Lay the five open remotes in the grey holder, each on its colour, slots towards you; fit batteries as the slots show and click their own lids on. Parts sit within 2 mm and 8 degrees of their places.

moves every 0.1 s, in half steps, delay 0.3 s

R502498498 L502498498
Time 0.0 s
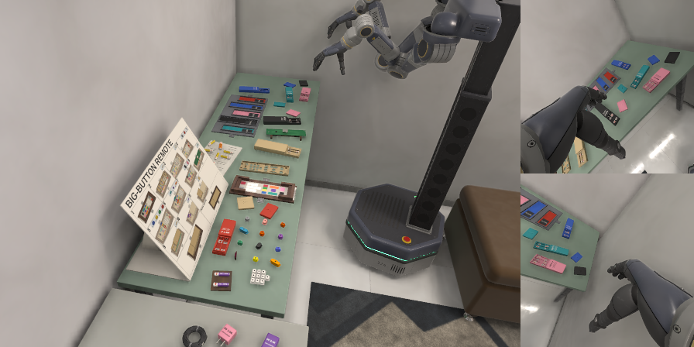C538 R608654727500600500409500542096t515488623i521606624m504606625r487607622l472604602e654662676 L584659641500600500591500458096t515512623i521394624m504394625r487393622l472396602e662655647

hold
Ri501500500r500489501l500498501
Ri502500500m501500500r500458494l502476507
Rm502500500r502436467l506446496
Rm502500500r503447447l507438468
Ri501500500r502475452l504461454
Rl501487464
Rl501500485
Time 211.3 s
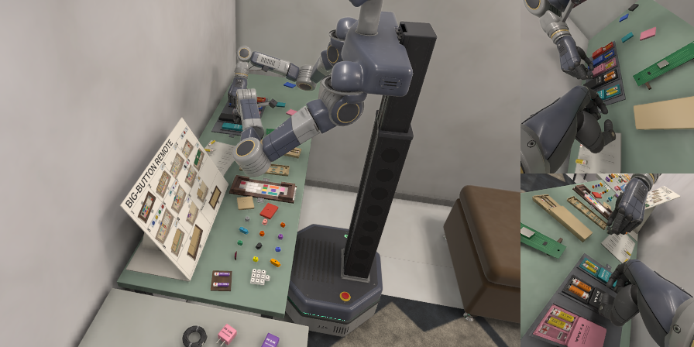C538 R485703621500600499479500402004t518533607i518561608m506544574r490540566l479539560e563671642 L497700573499600501520501402004t517467606i518439608m507457574r490460566l478461559e510659465

R458506406 L510502386498464498500
R458508408500502502500 L510502384498464500500e553504447
R458510408500504502500 L508502384498466500500e554498450
R457510410 L508504384496466499500e557496456
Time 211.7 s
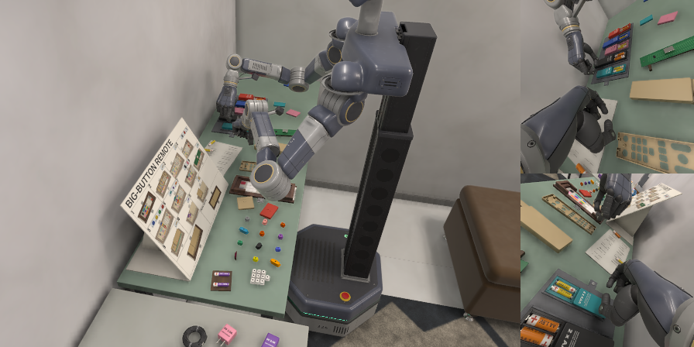C538 R475704601500600499478499402004t518533607i518561608m506544574r490540566l479539560e553670636 L498698549500600501546501411004t517467606i518439608m507457574r490460566l478461559e526664445

R459512411 L508504384496466499500e563496461
R461516413500502502500 L508504384498466500500e564492467
R466520422 L509504392498468500500e556490476
R472520435500502500500 L509502406498472500500e541490486
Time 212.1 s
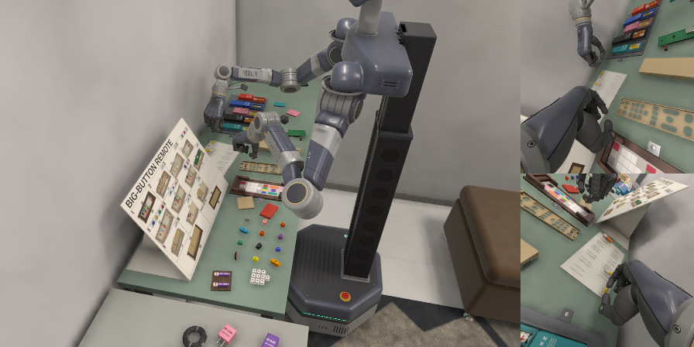C538 R464707581500600499477499403004t518533607i518561608m506544574r490540566l479539560e542667627 L499697525499600500568501426004t517467606i518439608m507457574r490460566l478461559e549663430

R484524457 L505502428500480500500
R493524477 L504504450500486498500
R502516490500500502500 L504504472
R505504497 L504504486
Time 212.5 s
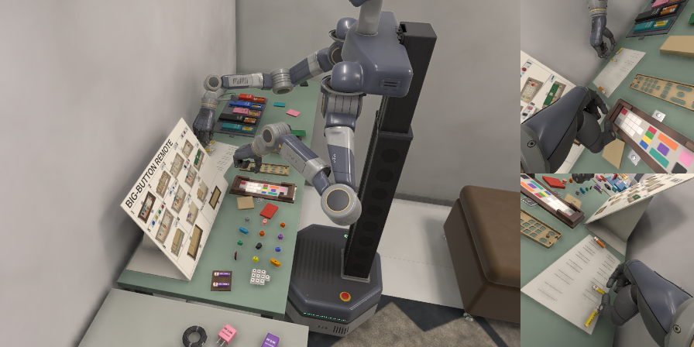C538 R457711567500600499475499403004t518533607i518561608m506544574r490540566l479539560e534665618 L500697506499600500582501442004t517467606i518439608m507457574r490460566l478461559e570658423

L503504492
hold
R506502499
R507512497500498500500
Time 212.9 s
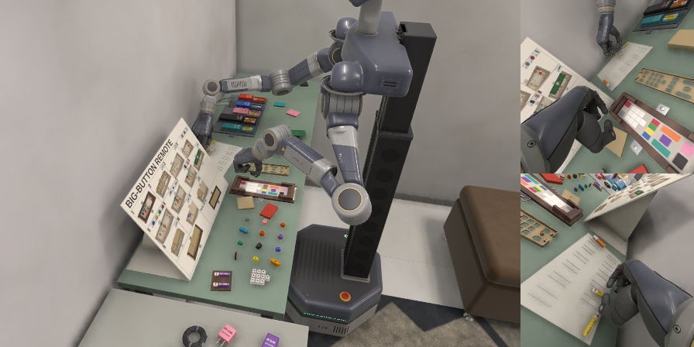C538 R456713566499600498475498403004t518533607i518561608m506544574r490540566l479539560e534665617 L500697503500600500583500445004t517467606i518439608m507457574r490460566l478461559e573658422

R509522497500496500500
R508526499
R508522499t500504500i500496500
R506512499t500505500i501495500 L503504492500500502500
R506504499i501495500
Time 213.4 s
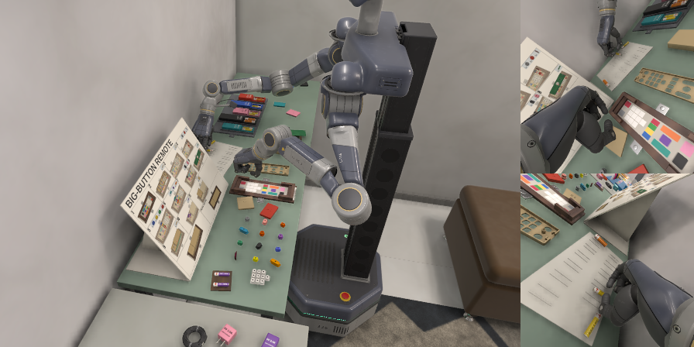C538 R457717566499600498477498403004t518533607i518561608m506544574r490540566l479539560e535666616 L500697503500600500583499445004t517467606i518439608m507457574r490460566l478461559e572658422

Ri501495500
Rt500498499i500498499 L503504492
Rt500501497i500496497m500500498r500500498l500501498
Rm500500497r500500497l500500497
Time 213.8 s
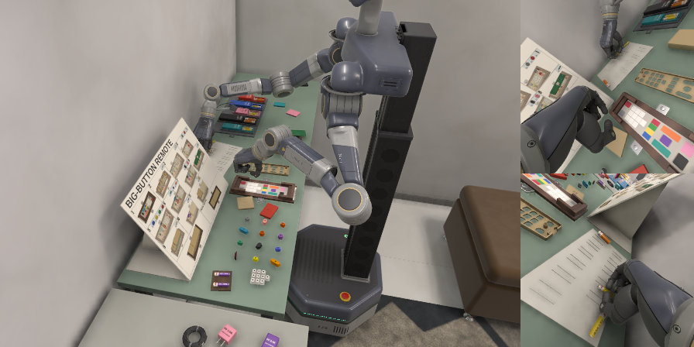C538 R457719566499600498477498403000t518537607i519557609m506544574r490540566l479539560e535667616 L500697503500600500584500445004t517467606i518439608m507457574r490460566l478461559e573658423

R505500497t501505498i501496498m500500497
Rt501505498m500500497r500500497l501500497
Rm500500497r500500497
R506496499m500500497l501501498
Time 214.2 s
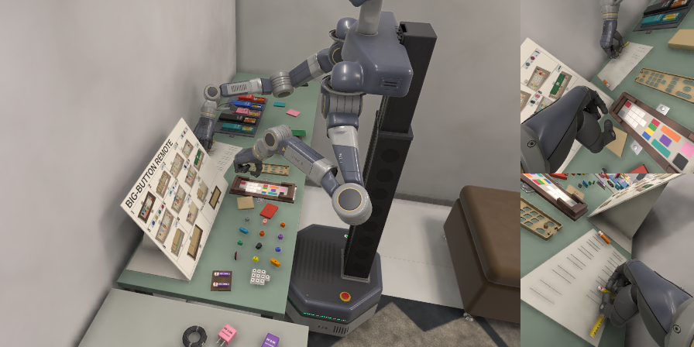C538 R457719566499600498477498403000t517535606i519555607m506544572r490540564l479539557e535667616 L500697503500600500584500445004t517467606i518439608m507457574r490460566l478461559e573658423

R506492499m500500497r500500497l500500498
R506482499
R506470501m500500497r500501498l500501498
R512456512
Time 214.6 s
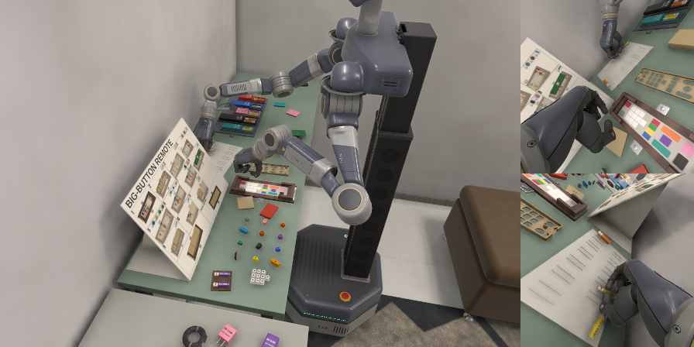C538 R457718566499600498477498403000t518535606i519555608m506544568r490540561l479540554e535667616 L500697503500600500584500445004t517467606i518439608m507457574r490460566l478461559e573658423

R520450527
R534460552498498500500r499501499l500501499e514492541
R547472574
R554482585498498500500
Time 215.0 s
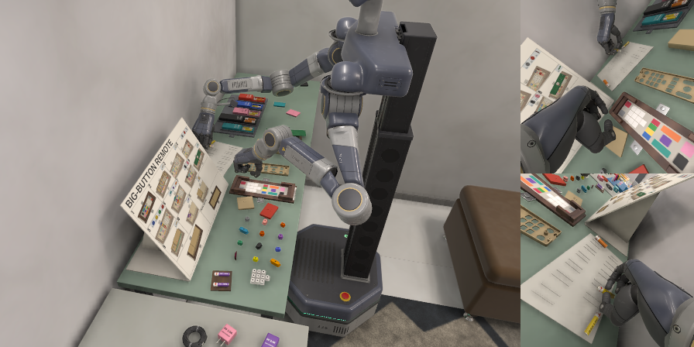C538 R458711568499600498477498403000t518535606i519555608m506544565r490541559l479541553e536666620 L500697503500600500584500445004t517467606i518439608m507457574r490460566l478461559e573658423

R556488586498498500500
R554494583498498500500
R552496583
R552498583498498498500e533496535
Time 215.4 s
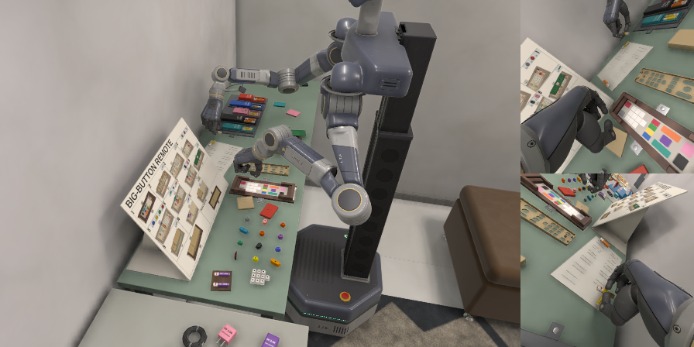C538 R467705585498600496478496403000t518535606i519555608m506544565r490542558l478541552e547670631 L500697504500600500584500445004t517467606i518439608m507457574r490460566l478461559e573658423

R554502583498496498500e531492533
R554504585e530492529
R554504585498498500500
R554506585498498500500
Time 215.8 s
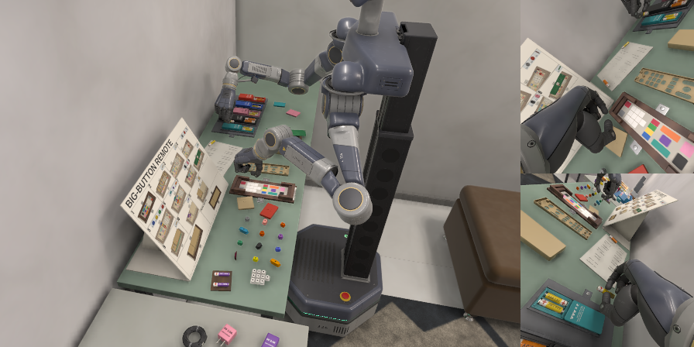C538 R480704606498600494480493402000t518535606i519555608m506544565r490542558l478541552e559672637 L500697503500600500584500445004t517467606i518439608m507457574r490460566l478461559e573658422

R554508583498498500500
R552512583498498498500
R550516581498498498500
R546522570498498500500e504476525
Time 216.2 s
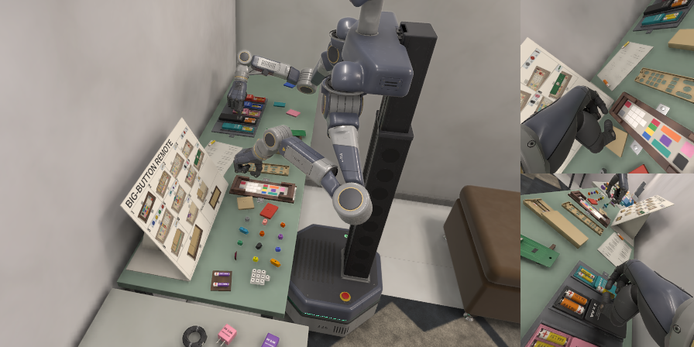C538 R490705624498600492481492402000t518535606i519555608m506544565r490542558l478541552e569674641 L500697503500600500584500445004t517467606i518439608m507457574r490460566l478461559e573658422

R540526557e498474524
R527528535
R514528512
R506518499
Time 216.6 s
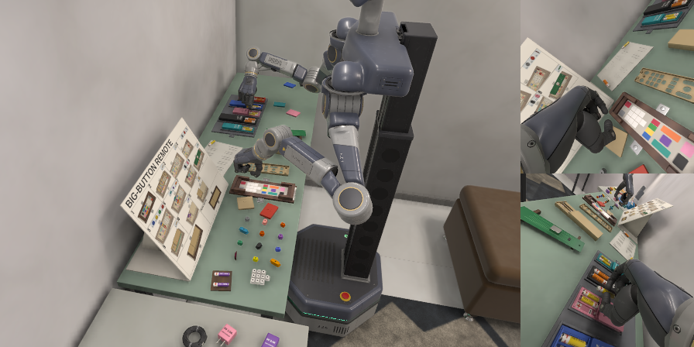C538 R500709641498599490482489402000t518535606i519555608m506544565r490542558l478541552e576673645 L500697503500600500584500445004t517467606i518439608m507457574r490460566l478461559e573658422

hold
R503500494500498500500
hold
hold
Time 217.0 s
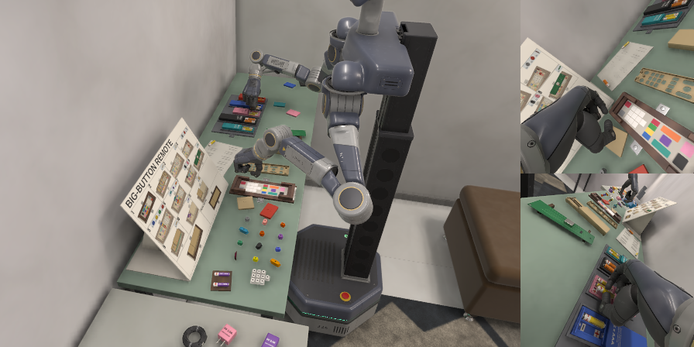C538 R502713645498599490482490402000t518535606i519555608m506544565r490542558l478541552e577673644 L500697503500600500584500445004t517467606i518439608m507457574r490460566l478461559e573658422

hold
hold
hold
R503498494
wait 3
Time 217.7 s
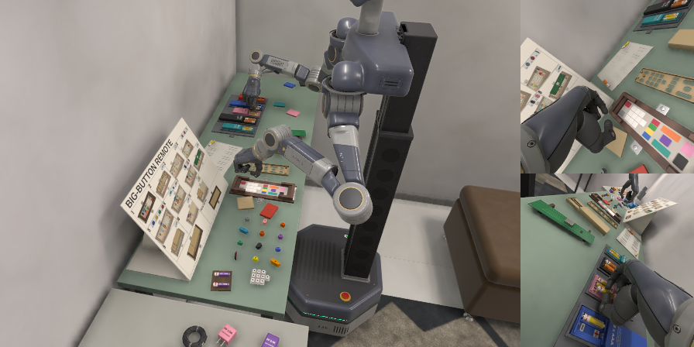C538 R502713645498599490482490402000t518535606i519555608m506544565r490542558l478541552e576673645 L500697503500600500584500445004t517467606i518439608m507457574r490460566l478461559e573658422

R505508495500504498500
R507516495500506498500
R507516495
R505510495t501504498i500498499
R505506495t500501500i500499500
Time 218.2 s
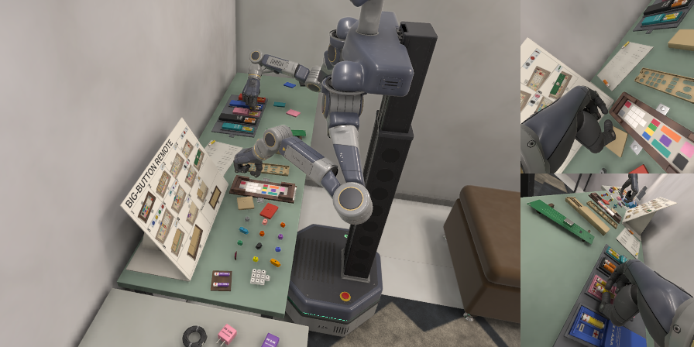C538 R502714644498599490481490402000t518535606i519555608m506544565r490542558l478541552e577674644 L500697503500600500584500445004t517467606i518439608m507457574r490460566l478461559e573658422

Rt500499500i500501500
Rt500497500i500502500
Rt500496500i500504500
Rt500499500i499505500m500500503r500500502l500499502
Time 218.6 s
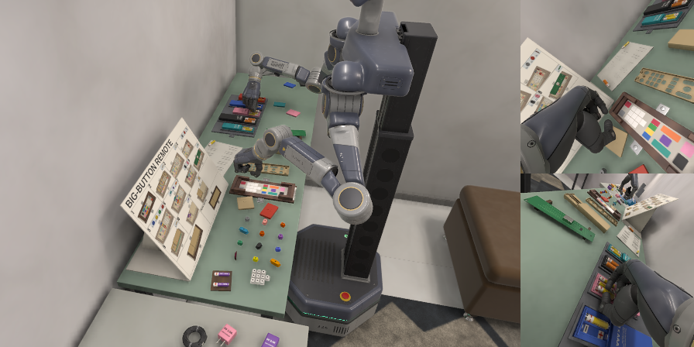C538 R502716644498599490480490403000t518535606i519555608m506544565r490542558l478541552e577674643 L500697503500600500584500445004t517467606i518439608m507457574r490460566l478461559e573658422

Rm500500506r500499504l500498503
Rt500501500m500500506l501498503
Rm500500506l501498503
Rm500499503r500500502l501499503
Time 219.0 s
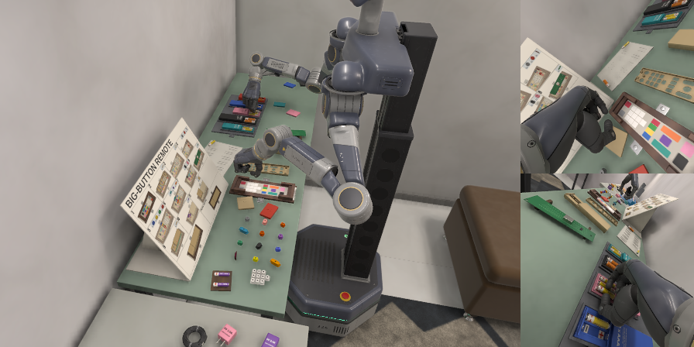C538 R502716644498599490480490403004t518532606i519560608m506544566r490541559l478541553e577674643 L500697503500600500584500445004t517467606i518439608m507457574r490460566l478461559e573658422

Rm500500502r500500502
R505498495502500500500m500500501r500500502
R505494495506500499500r500500502l500500502
R505492495510498498500m500500501r500500502
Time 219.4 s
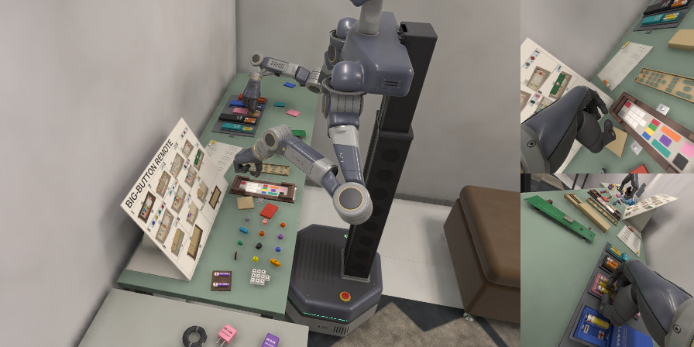C538 R502716644498599490480490403004t518533606i518561608m506543573r490540563l479539557e577674643 L500697503500600500584500445004t517467606i518439608m507457574r490460566l478461559e573658422

R505492495514494498500t500504500i500496500r500500502
R505496495512496498500t500505500i501495500
Rt500504500i501495500
Ri501495500
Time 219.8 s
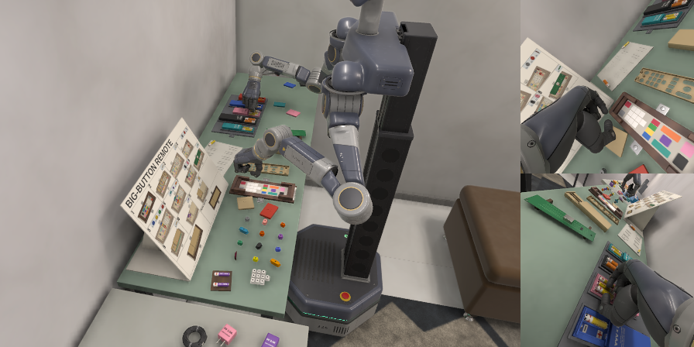C538 R503715644499600496481496402004t518533606i518561608m506543574r490540565l479539559e577674644 L500697503500600500584500445004t517467606i518439608m507457574r490460566l478461559e573658422

R505502495500498500500i500495500
Rt500501500i500495500
R505504495t500502500
R505514497t500504500
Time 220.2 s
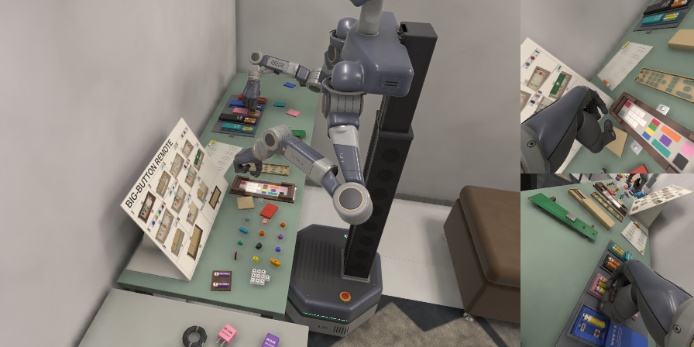C538 R503715645500600500482500402000t518538606i519555608m506543574r490540566l478539559e577674644 L500697503500600500584500445004t517467606i518439608m507457574r490460566l478461559e573658422

R505522497t500504500
R505524495t500502500
R505524497t501501499i501496498m500500499r500500499
R505526497t501502499i501495498m500500497r500500497l501501498
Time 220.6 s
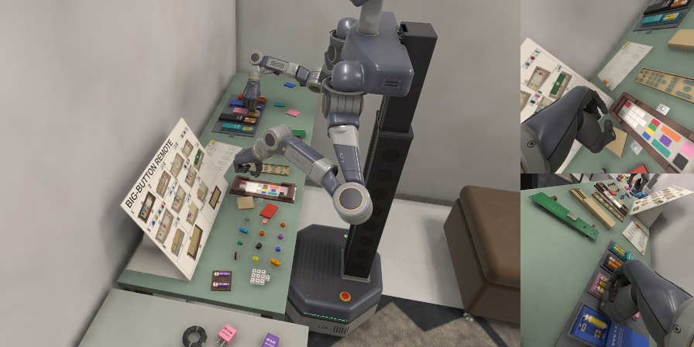C538 R503716645500600500482500402000t518539606i519552608m506543574r490540566l478539559e577674644 L500697503500600500584500445004t517467606i518439608m507457574r490460566l478461559e573658422

L501504496
Rm500500497r500500497l501501497
Rm500500497r500500497
hold
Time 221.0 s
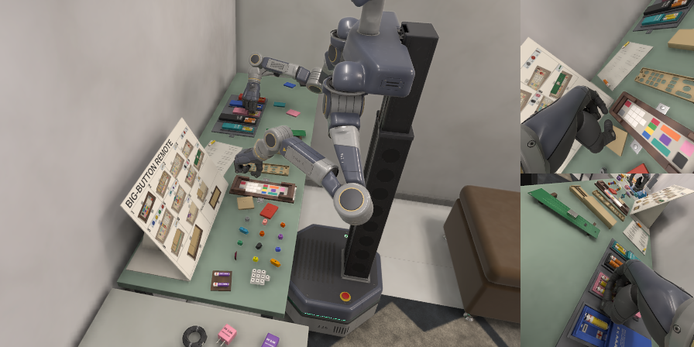C538 R502717644499600500482500402000t518540604i520551606m507543572r490540564l479539558e577674643 L501697503500600500584500445004t517467606i518439608m507457574r490460566l478461559e572658423

Rm500500497r500500497l500500498
R507520497i500497500
R507510497t500500501i500500501m500500499r500500499l500500499
R506496499t500496502i499506502m500499503r500500503l500500502
R505478497t500493502i499510502m500500505r500500504
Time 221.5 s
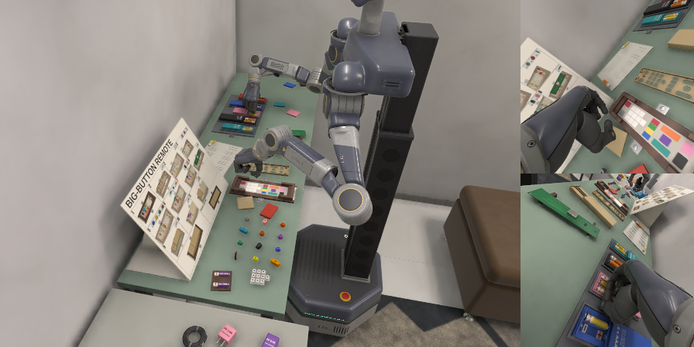C538 R502717644499600500482500402000t518540604i520551606m507544568r490540560l479540555e577674643 L501697503500600500584500445004t517467606i518439608m507457574r490460566l478461559e572658423

R502462488r500499504
R494458461500504500500m499501503r500500502l500500502e474482510
R482464432500508500500t500497500i499503500m499500502r500500502e471490502
R475472413498510500500l500500502e467498491
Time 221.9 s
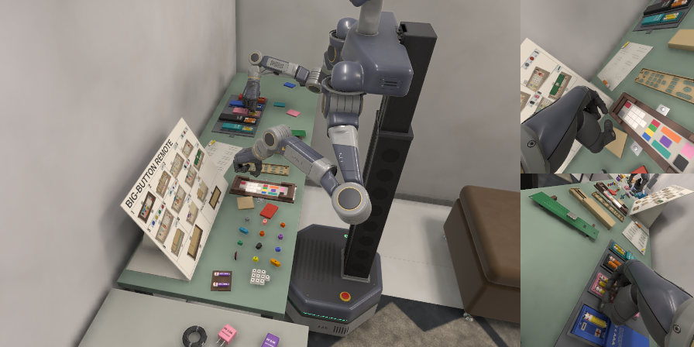C538 R502713644500600500482500402002t518534606i519559608m507543572r490540563l478540556e577674644 L500697504500600499584500445004t517467606i518439608m507457574r490460566l478461559e572658423

R473480403498510498500m500500501r500500502e464502486
R473488399498510498500e462502484
R476490397498508500500l501500501
R476494397498506500500
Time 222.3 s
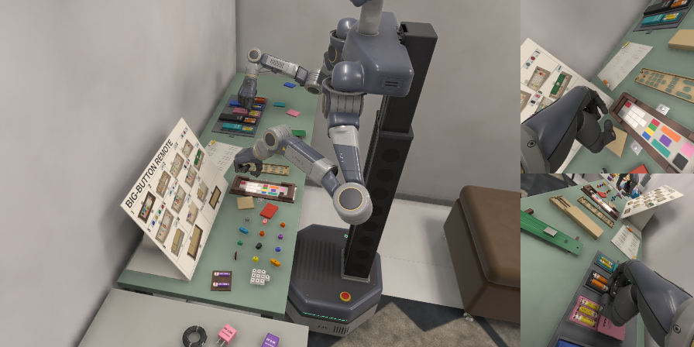C538 R497706627501600499475499403006t517532606i518562608m506543574r490540565l478540558e574676641 L500697503500600500584500445004t517467606i518439608m507457574r490460566l478461559e573658422

R476496397496504499500
R473500399
R471502400498504500500
R467504402498504500500e448486484
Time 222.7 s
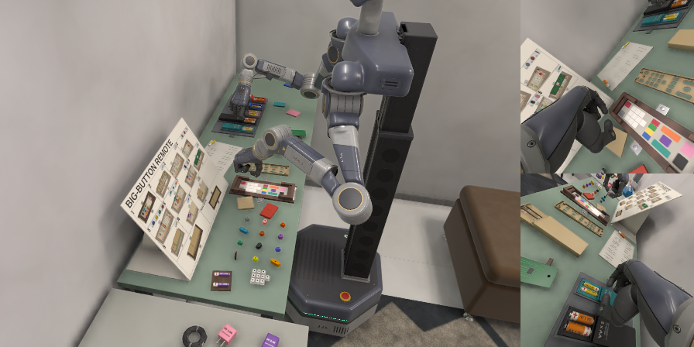C538 R490704605501600497470498405006t518532606i518562608m506543574r490540566l479540559e568678636 L500697503500600500584500445004t517467606i518439608m507457574r490460566l478461559e573658423

R465506401498504500500e446484482
R464508403498506500500e445486475
R462510403498506500500e446484469
R462510403498506502500e445482465
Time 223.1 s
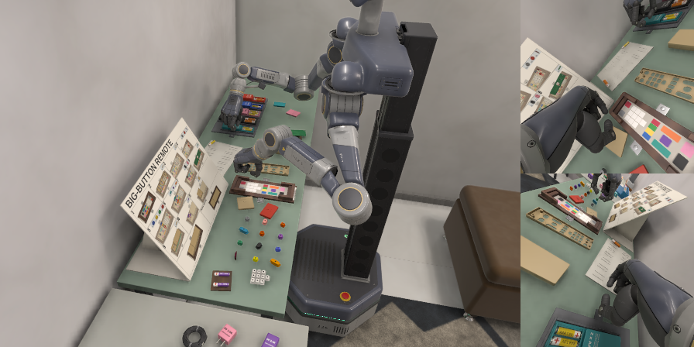C538 R481705580503600496467497406006t518532606i518562608m506543574r490540566l479540559e558677630 L500697503500600500584500445004t517467606i518439608m507457574r490460566l478461559e572658423

R464510403498506502500e447482461
R468508404498506500500e448480457
R471508402498504500500e449478454
R473508401498502502500e451476450
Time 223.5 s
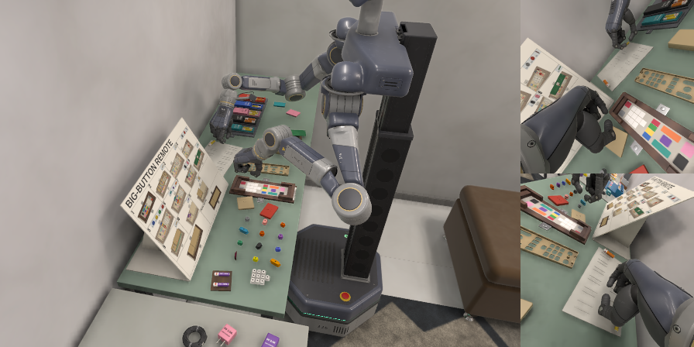C538 R473707562503600494464495407006t518532606i518562608m506543574r490540566l479540559e546675622 L500697503500600500584500445004t517467606i518439608m507457574r490460566l478461559e572658423

R477510403498502502500
R479512412
R485514425498500502500
R492518450
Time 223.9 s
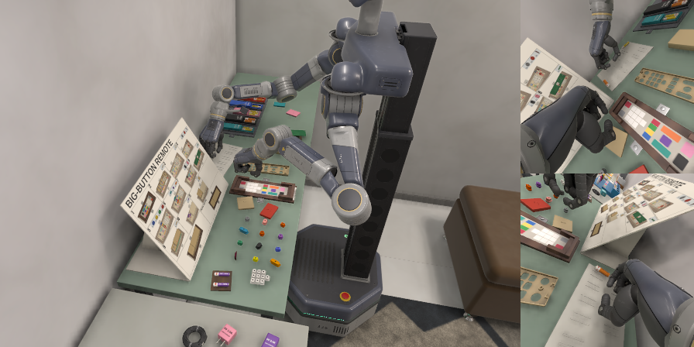C538 R466709540503600492462494408006t518532606i518562608m506543574r490540566l479540559e536670611 L500697503500600500584500445004t517467606i518439608m507457574r490460566l478461559e572658423

R496520473
R500514490
hold
hold
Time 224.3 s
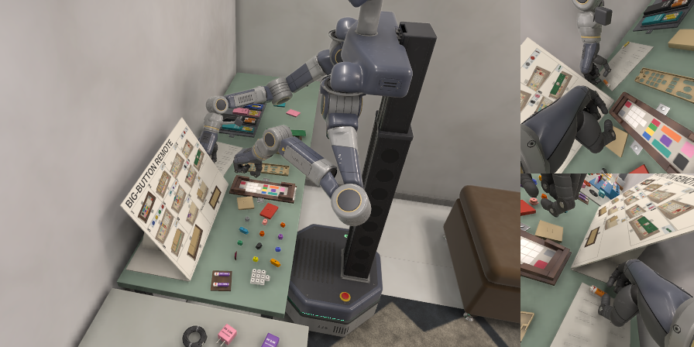C538 R463713528503600491462493408006t518532606i518562608m506543574r490540566l479540559e532668602 L500697503500600500584500445004t517467606i518439608m507457574r490460566l478461559e572658423

hold
R505512497
R507524495502500498500
R507526497
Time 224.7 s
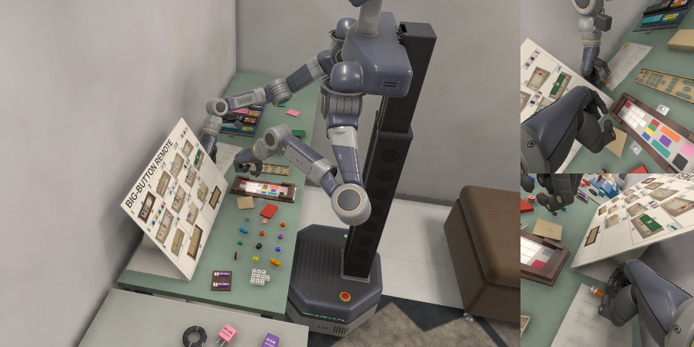C538 R463714528502600491462493408006t518532606i518562608m506543574r490540566l479540559e532669602 L501697504500600500584500445004t517467606i518439608m507457574r490460566l478461559e572658423

R504520499t500504500i501496500
R504512499t500505500i501495500
R504506499
Rt500498500i500495500
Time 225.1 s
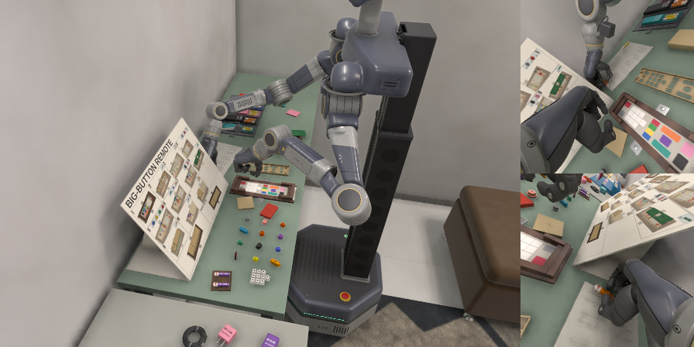C538 R463718527503600492462494408006t518532606i518562608m506543574r490540566l479540559e533669601 L500697503500600500584500445004t517467606i518439608m507457574r490460566l478461559e572658423

Rt500499499i500498499r500500499
Rt500502498i500496498m500500497r500500497l500500498
Ri500498498
Rt501505498i501497498m500500497r500500497l500500497
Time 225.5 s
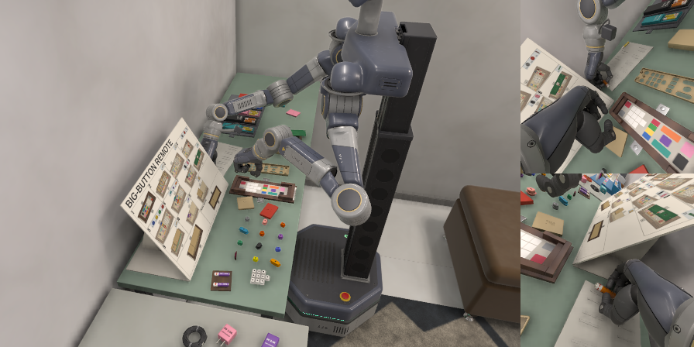C538 R463719527503600492462493408002t518533607i518557608m506543574r490540566l479540559e533670600 L500697503500600500584500445004t517467606i518439608m507457574r490460566l478461559e572658423

Rm500500497r500500497
Ri501496498m500500497r500500497l501500498
R504498499t500504498m500500497r500500497l501501498
R504494499
R504482499m500500497r500501498l500500498
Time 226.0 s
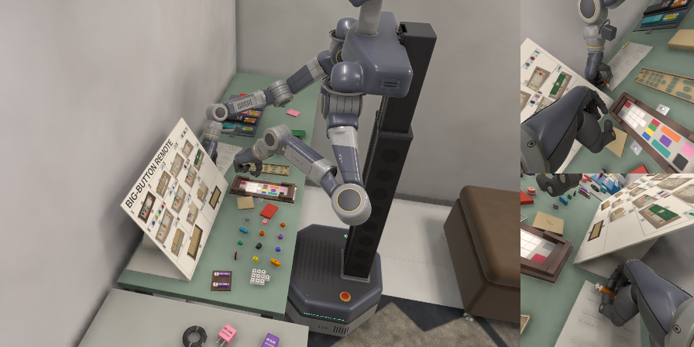C538 R463719528503600492462494408002t518534606i519558608m506544570r490540562l479540556e533670600 L500697503500600500584500445004t517467606i518439608m507457574r490460566l478461559e572658423

R506468501
R508454513502498500500r500501498l500500498
R510444528502496500500m500501498e489480531
R513452557504494501500
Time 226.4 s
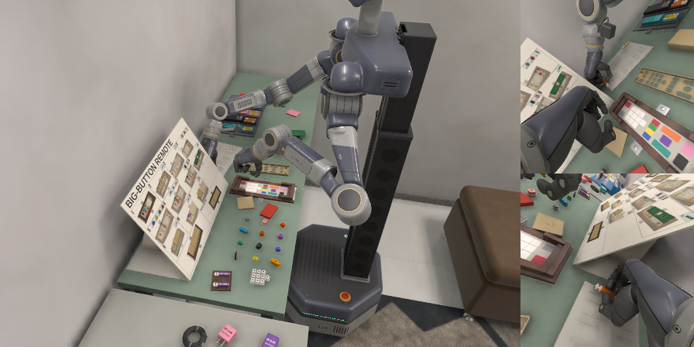C538 R463716528503600492462494408002t518534606i519558608m506544567r490540560l479540554e532669601 L500697503500600500584500445004t517467606i518439608m507457574r490460566l478461559e572658423

R519470584506492501500r499501499l500501499
R521482596508490503500
R521490596508488503500
R519494586508490501500
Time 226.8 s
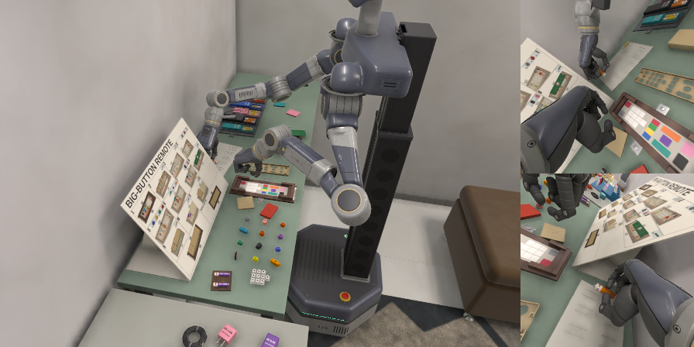C538 R465705540502600494466495406002t518534606i519558608m506545564r490541558l479541552e534668611 L500697503500600500584500445004t517467606i518439608m507457574r490460566l478461559e572658423

R517496573506492501500e512492538
R514500553504494501500
R509500534504496501500
R505502517
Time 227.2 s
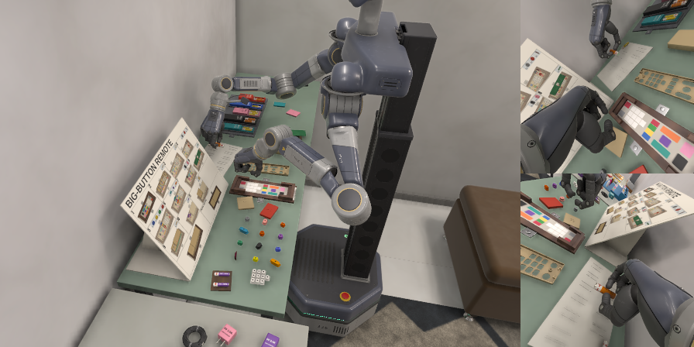C538 R469703558500600498472498404002t518534606i519558608m506545564r490542557l478541552e540669621 L501697504500600500584500445004t517467606i518439608m507457574r490460566l478461559e572658423

R504500503502498498500
hold
hold
hold
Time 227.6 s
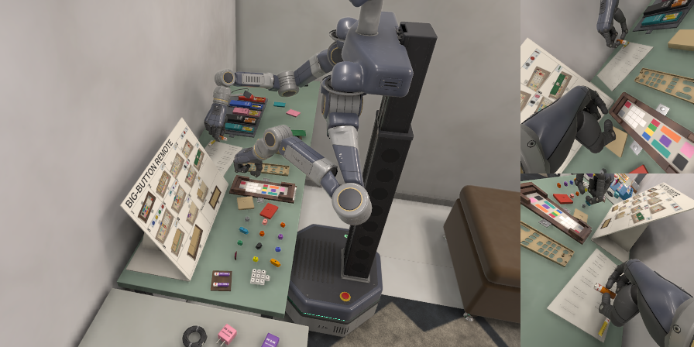C538 R470703565500600500475500403002t518534606i519558608m506545564r490542557l478541552e541669623 L500697503500600500584500445004t517467606i518439608m507457574r490460566l478461559e573658423

hold
R504502499
R506502499
hold
hold
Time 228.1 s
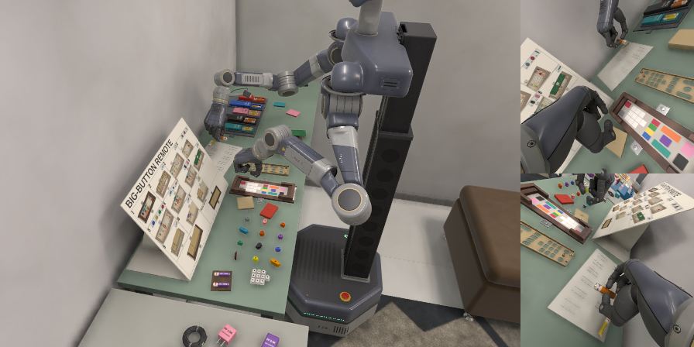C538 R470703565500600500475500403002t518534606i519558608m506545564r490542557l478541552e541669623 L500697503500600500584500445004t517467606i518439608m507457574r490460566l478461559e572658423

hold
B499497500
B498491500
B497481501
B496471502
